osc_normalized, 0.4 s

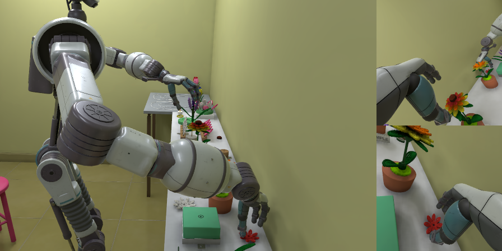R 551 -595 46, 1 1 -100, 89 46 2, 66, tips 22 15 153, 34 101 155, 9 101 155. L 517 10 325, 34 -42 -84, -52 66 -54, 92, tips 21 -2 153, 34 -114 154, 9 -114 154. Camera 31 -1378 692, 32 89 -31, 95 -32 4

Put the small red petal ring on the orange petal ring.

[-0.005, -0.010, -0.027, 0.000, 0.000, 0.000, -0.10, 0.000, 0.000, 0.000, 0.000, 0.000, 0.000, 0.000, 0.000, 0.000, 0.000, 0.000, 0.000, 0.000, 0.000, 0.000, -0.55, 0.000, 0.000, 0.000, 0.000, 0.000, 0.000, 0.000, 0.000, 0.000]
